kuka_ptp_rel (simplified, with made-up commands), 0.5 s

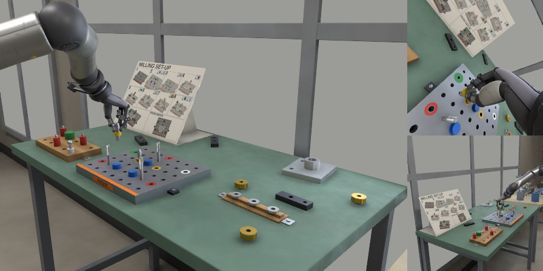R joints 122 48 44 106 64 53 -96, 556 -189 125, 0 0 -100, 97 -25 0, 4, tips 12 30 104, 20 47 105, 5 47 105, -9 37 47. Torso joints 756. Base. Camera -260 -967 421, 83 49 -28, 51 -86 0

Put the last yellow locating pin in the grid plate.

PTP_REL {A1 0.67, A2 12.04, A3 -6.43, A4 -7.29, A5 1.34, A6 -9.91, A7 -16.73}
GRIP(0.0)
